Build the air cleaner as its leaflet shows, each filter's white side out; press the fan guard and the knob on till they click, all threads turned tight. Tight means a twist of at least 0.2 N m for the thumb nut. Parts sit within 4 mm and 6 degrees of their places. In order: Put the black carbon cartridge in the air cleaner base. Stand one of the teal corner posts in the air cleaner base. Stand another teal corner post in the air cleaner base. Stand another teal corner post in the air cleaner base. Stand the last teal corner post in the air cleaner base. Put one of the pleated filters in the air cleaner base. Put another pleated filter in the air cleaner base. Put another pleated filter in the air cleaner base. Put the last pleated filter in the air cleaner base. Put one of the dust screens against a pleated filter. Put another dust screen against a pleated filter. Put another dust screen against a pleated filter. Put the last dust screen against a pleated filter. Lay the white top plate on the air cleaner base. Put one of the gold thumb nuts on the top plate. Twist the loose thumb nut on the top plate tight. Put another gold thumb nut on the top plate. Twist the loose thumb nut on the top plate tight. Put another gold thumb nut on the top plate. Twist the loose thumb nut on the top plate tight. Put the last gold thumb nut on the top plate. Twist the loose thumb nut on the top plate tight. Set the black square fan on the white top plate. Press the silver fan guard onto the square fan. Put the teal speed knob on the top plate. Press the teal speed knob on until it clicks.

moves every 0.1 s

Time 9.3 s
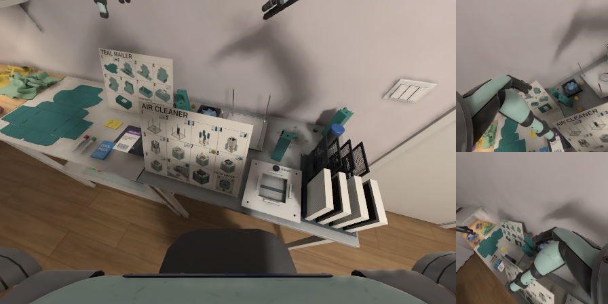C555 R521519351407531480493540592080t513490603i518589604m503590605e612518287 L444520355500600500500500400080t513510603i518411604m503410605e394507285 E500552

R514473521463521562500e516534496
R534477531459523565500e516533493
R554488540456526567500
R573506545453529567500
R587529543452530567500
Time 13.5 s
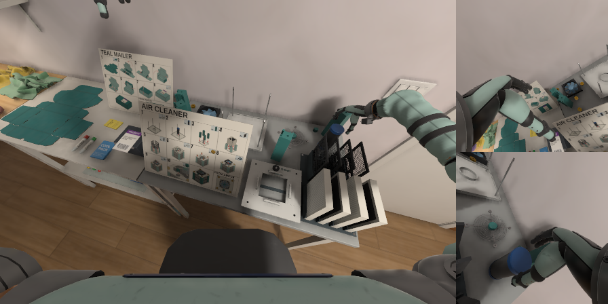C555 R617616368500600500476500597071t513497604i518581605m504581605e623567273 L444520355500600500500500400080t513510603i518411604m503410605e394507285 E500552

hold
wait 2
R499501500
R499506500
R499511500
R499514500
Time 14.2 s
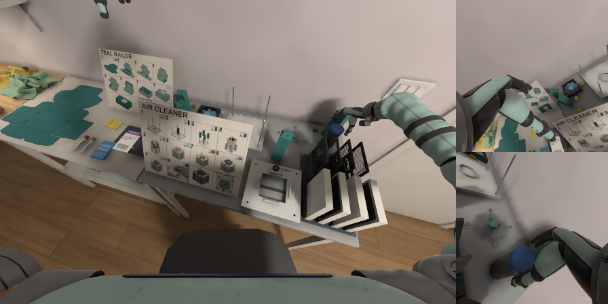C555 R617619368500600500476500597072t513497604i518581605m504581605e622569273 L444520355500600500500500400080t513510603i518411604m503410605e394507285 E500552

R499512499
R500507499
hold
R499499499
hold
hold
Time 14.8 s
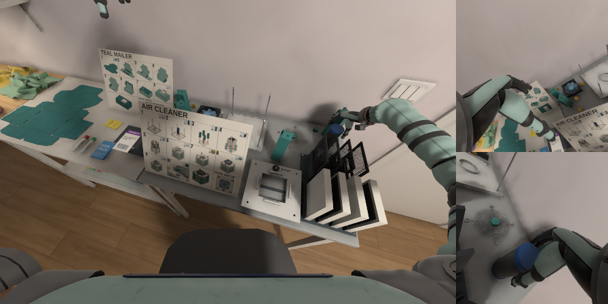C555 R617623369500600500476500597072t513497604i518581605m504581605e621571274 L444520355500600500500500400080t513510603i518411604m503410605e394507285 E500552

Rt500504500i500496500m500497500
Rt500506500i500494500m500495500
Rt500506500i500494500m500495500
Rt500506500i500494500m500495500
Rt500506500i500494500m500495500
Rt500506500i500494500m500495500
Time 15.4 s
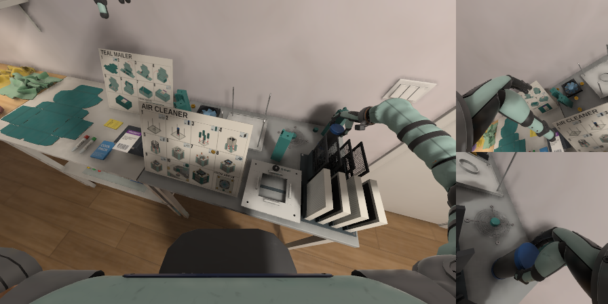C555 R617623369500600500476500597053t513506604i518571605m504573605e621571274 L444520355500600500500500400080t513510603i518411604m503410605e394507285 E500552

Rt500505500i500494500m500495500
Rt499500500i500499500m500495500
Rt500499500m500495500
Rt500501500i500499500m499500500
Rt501510500i500494500m500499500
Rt501518498i500490499m500497499
Rt501521498i500487499m500494499
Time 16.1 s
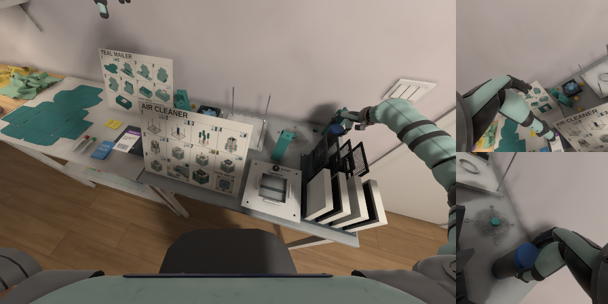C555 R617623369500600500476500597048t513509605i518569605m503569605e621571274 L444520355500600500500500400080t513510603i518411604m503410605e394507285 E500552

hold
Rt501520497i499485498m500492499
hold
hold
Rt502520497i500489499
Rm501493499
hold
hold
hold
Rt501520497
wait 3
R499493498
R498487499
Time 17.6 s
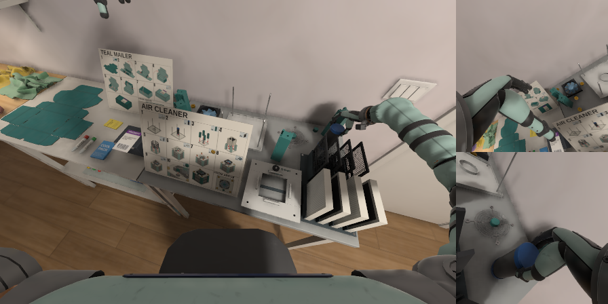C555 R617622368500600500476500597047t513509604i518569605m504569605e621571273 L444520355500600500500500400080t513510603i518411604m503410605e394507285 E500552

R492480501
R483476503
R471478506
R461483508
R453489511
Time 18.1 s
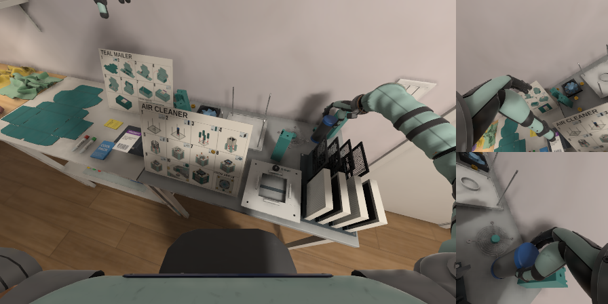C555 R605613371500600500476500597047t513509604i518569605m504569606e621567277 L444520355500600500500500400080t513510603i518411604m503410605e394507285 E500552

R448493512
R446495512
R447495511
R447494511
R447494512
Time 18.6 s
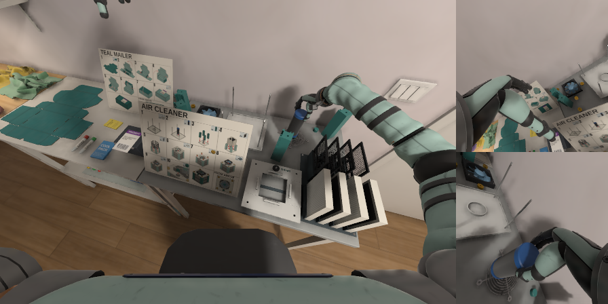C555 R573611379500600500476500597047t513509604i518569605m504569606e611569288 L444520355500600500500500400080t513510603i518411604m503410605e394507285 E500552

R447495512
R447495511
R447495511
R448495512
R448495512
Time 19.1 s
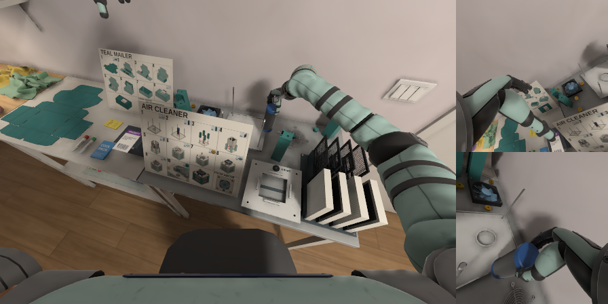C555 R544610386500600499476500597047t513509604i518569605m504569606e594570301 L444520355500600500500500400080t513510603i518411604m503410605e394507285 E500552

R448495511
R452497510
R458501509
R469504506
R480506503501500500500
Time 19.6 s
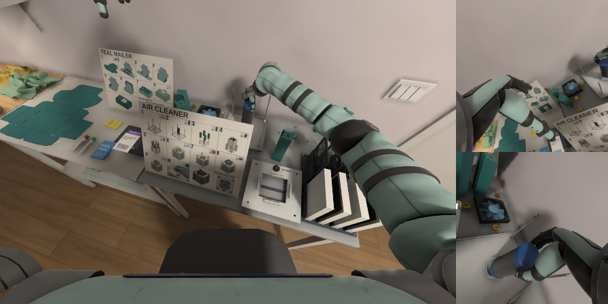C555 R523611391500600499476501597047t513509604i518569605m504569606e573569309 L444520355500600500500500400080t513510603i518411604m503410605e394507285 E500552

R491506501
R498504499
hold
hold
hold
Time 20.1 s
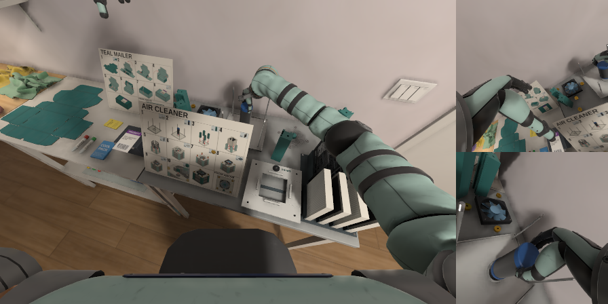C555 R520613392500600500476500597047t513509604i518569605m504569606e570570309 L444520355500600500500500400080t513510603i518411604m503410605e394507285 E500552

R501498499
hold
hold
hold
hold
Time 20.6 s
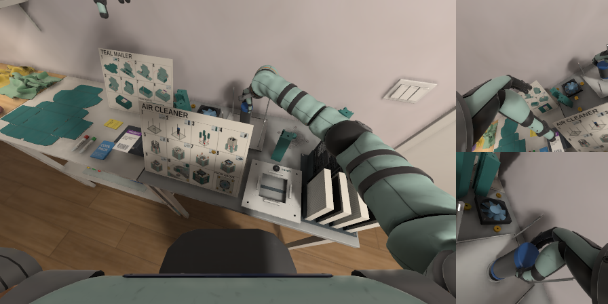C555 R520613392500600500476500597047t513509604i518569605m504569606e570570309 L444520355500600500500500400080t513510603i518411604m503410605e394507285 E500552

hold
R502498498
hold
hold
hold
R501499498
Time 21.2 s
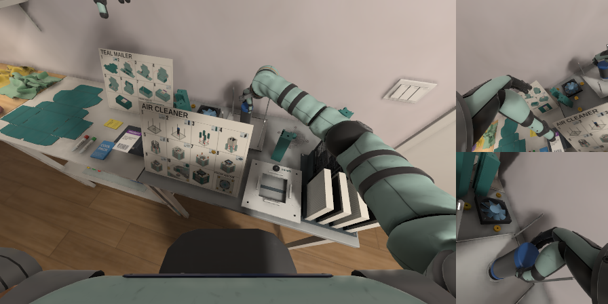C555 R521613392500600500476500597047t513509604i518569605m504569606e570570309 L444520355500600500500500400080t513510603i518411604m503410605e394507285 E500552

R501500498
R501503499
R502506499
R502507498
R502506498
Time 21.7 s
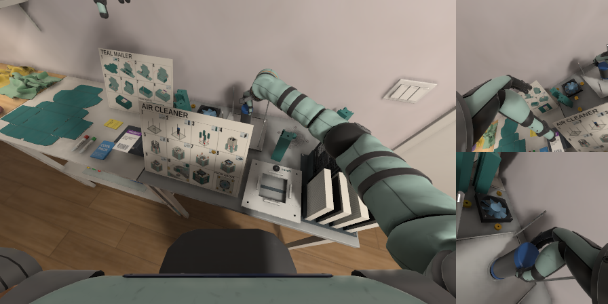C555 R521617392500600500476500597047t513509604i518569605m504569606e570572309 L444520355500600500500500400080t513510603i518411604m503410605e394507285 E500552

R501505499
R501503499
R501501499
hold
R500499498
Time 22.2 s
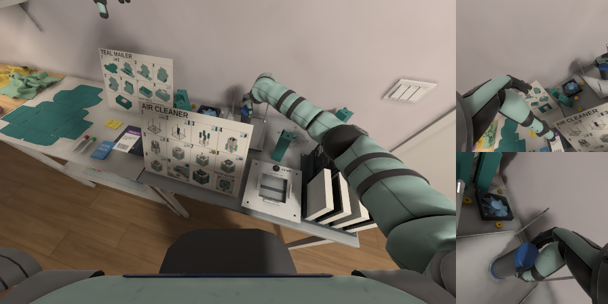C555 R521619392500600500476500597047t513509604i518569605m504569606e570572308 L444520355500600500500500400080t513510603i518411604m503410605e394507285 E500552

hold
hold
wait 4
R501499499
R501500499
R501500498
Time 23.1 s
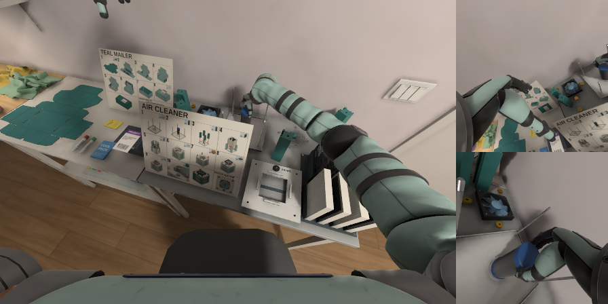C555 R521620392500600500476500597047t513509604i518569605m504569606e569573308 L444520355500600500500500400080t513510603i518411604m503410605e394507285 E500552

R500500498
hold
R501499498
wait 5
Rt501510499i500494499m500496499
Rt500501500i500499500m500499500
Rt500499500i500501500m500501500
Rt500499500i500502500m500502500
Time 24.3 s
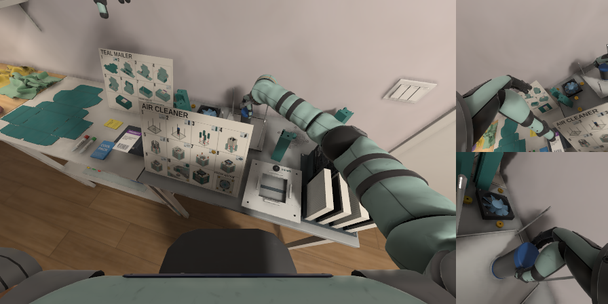C555 R521621392500600500476500597051t513507604i519571605m504570606e570573308 L444520355500600500500500400080t513510603i518411604m503410605e394507285 E500552

Rt500498500i500502500m500503500
Rt500498500i500503500m500503500
Rt500492500i500508500m500508500
Ri499507500
Rm500505500
Rt499498500
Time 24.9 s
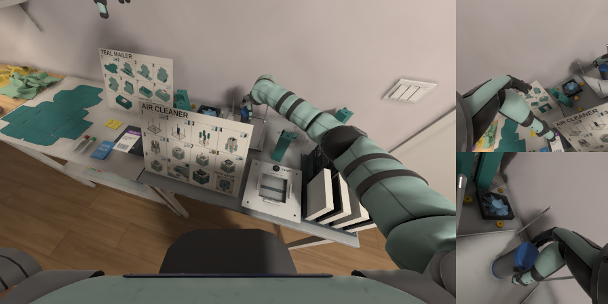C555 R521621392500600500476500597066t513500605i518579605m504578606e569573308 L444520355500600500500500400080t513510603i518411604m503410605e394507285 E500552

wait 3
R500497499
R500494499
R501490498
R501480498
R501468498
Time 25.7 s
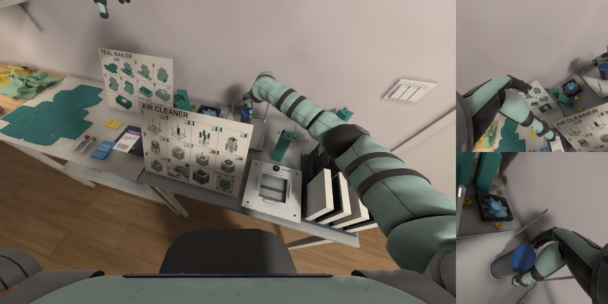C555 R521616392500600500476500597068t513499605i518580605m503579606e570572309 L444520355500600500500500400080t513510603i518411604m503410605e394507285 E500552

R501460498
R500459498
R500464499e501481506
R500475499
R501487499
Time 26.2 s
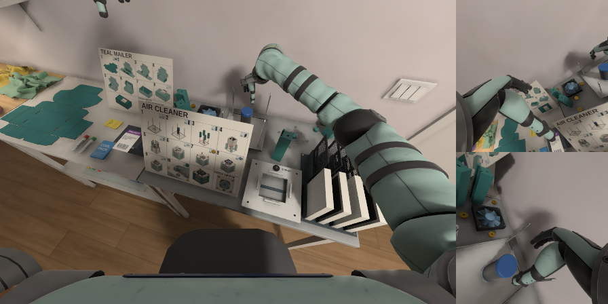C555 R521599392500600500476500597068t513499605i518580605m503579606e573563311 L444520355500600500500500400080t513510603i518411604m503410605e394507285 E500552

R501494499
hold
hold
hold
B499504495
B498511485
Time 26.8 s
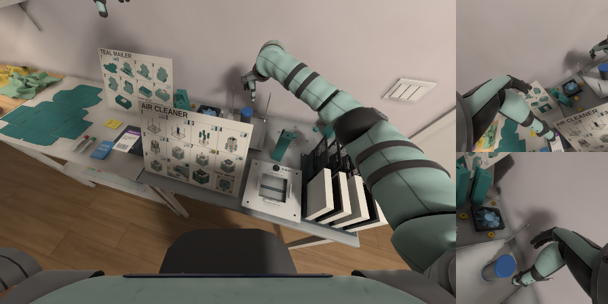C555 R521597392500600500476500597068t513499605i518580605m503579606e572562311 L444520355500600500500500400080t513510603i518411604m503410605e394507285 E500552

B497518474
B496524464
B496531455
B495537446
B494542438
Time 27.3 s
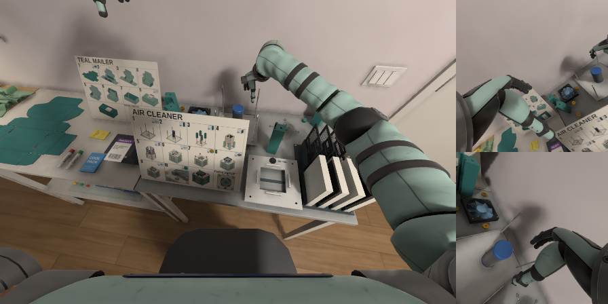C555 R521597392500600500476500597068t513499605i518580605m503579606e572562311 L444520355500600500500500400080t513510603i518411604m503410605e394507285 E500552

B494547432
B494550427
B493552424
B493554422
B494554422
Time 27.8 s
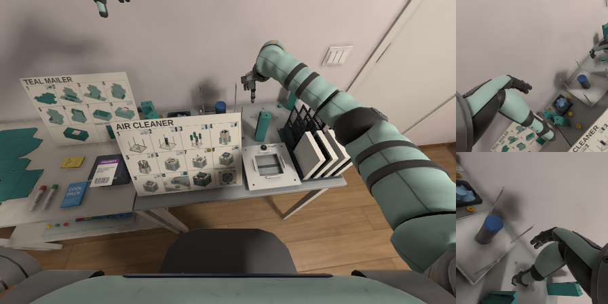C555 R521597392500600500476500597068t513499605i518580605m503579606e572562311 L444520355500600500500500400080t513510603i518411604m503410605e394507285 E500552

B494553423
B494551426
B494548430
B494544436
B494539443
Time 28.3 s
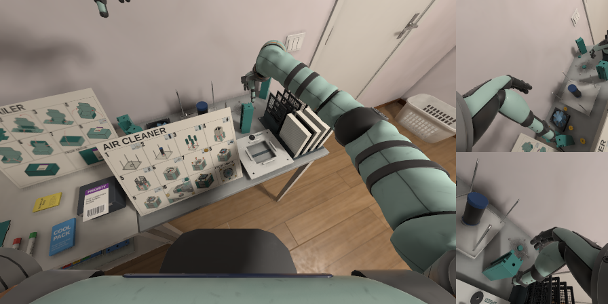C555 R522597392500600500476500597068t513499605i518580605m503579606e573562311 L444520355500600500500500400080t513510603i518411604m503410605e395507285 E500552

R502498498 B495533451
B496527460
B497521470
B498514480
B499506491
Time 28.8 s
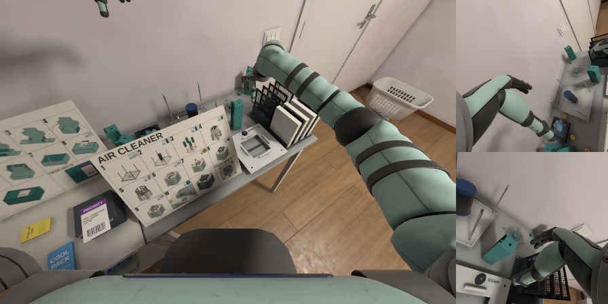C555 R522597392500600500476500597068t513499605i518580605m503579606e574562311 L445520355500600500500500400080t513510603i518411604m503410605e395507286 E500552

hold
hold
L499502498500501500500t500496501i500504501m500504500
L492509498500503500500t500490501i500510501m500510500
L484518499500506500500t500489501i500513501m500512500
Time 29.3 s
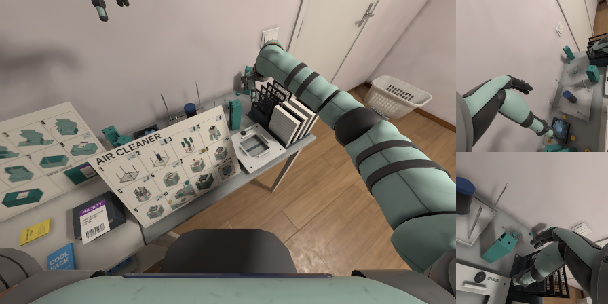C555 R521597392500600500476500597068t513499605i518580605m503579606e572562311 L443522355500600500498500400077t513506604i518416605m503415605e392508284 E500552

L479527500500509500500t500489500i500510500m500511500
L474535500500511500500t500488501i500506501m500503500
L471540500500512500500t500499500i500500499m500501500
L470542499500513500500t500494500i500503500m500502500
L470542499500513500500t501480497i500513499m500508499
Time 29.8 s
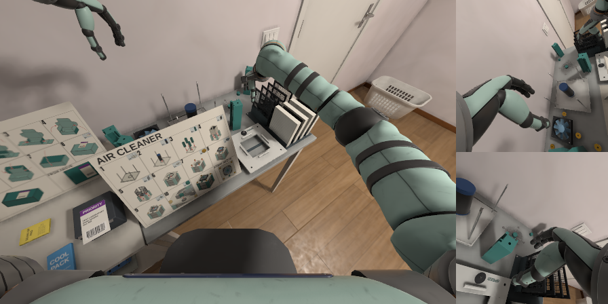C555 R521597392500600500476500597068t513499605i518580605m503579606e573562311 L428542355500600500477500403056t513494605i518426605m503424605e380521276 E500552

L470542499500513500500t500498500i500503500m500502500
L470542500500514500500t500507500i500496500
L470542500500514500500t499512500
L470542500500513500500
L470542500500513500500
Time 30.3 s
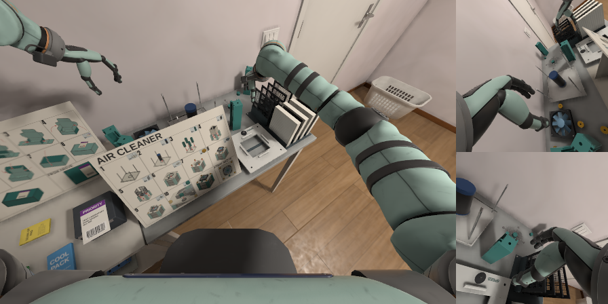C555 R521597392500600500476500597068t513499605i518580605m503579606e573562311 L411567356500600500453500412055t513494604i518427606m503426605e373531268 E500552

L470542500500513500500
L470542500500514501500
L470543500500514501500
L471543500500513501500
L472542499500512501500e504522511
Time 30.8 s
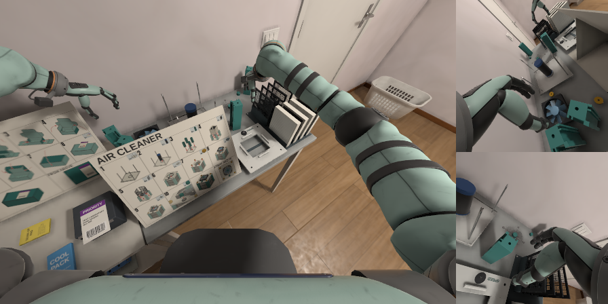C555 R521597392500600500476500597068t513499605i518580605m503579606e573562311 L394591356500600500432500426056t513495604i518427606m503426605e372543268 E500552

L476537499501511500500
L481530499501509501500
L489522499500505501500
L496512499500502501500
L499504499
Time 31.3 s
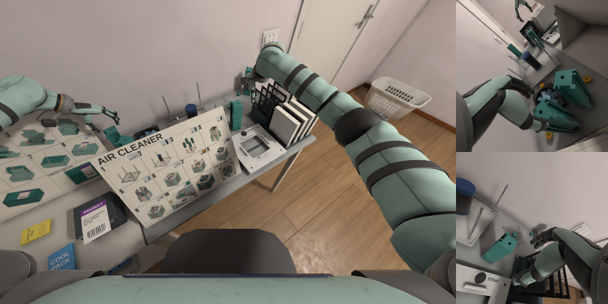C555 R522597392500600500476500597068t513499605i518580605m503579606e573563311 L385608357501600500423500436056t513495604i518427606m503426605e374552272 E500552

hold
hold
hold
hold
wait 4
L502496498
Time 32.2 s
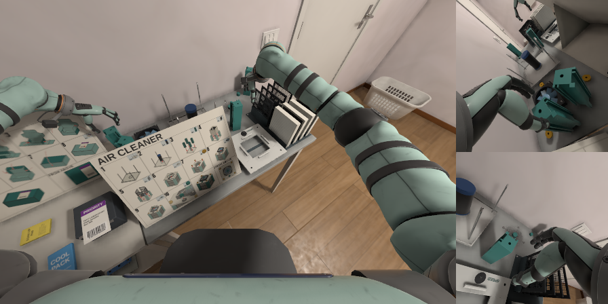C555 R521597392500600500476500597068t513499605i518580605m503579606e573562311 L385608357500600500423500436056t513495604i518427606m503426605e374553272 E500552

hold
L502497499
hold
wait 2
L500501499
L500505499
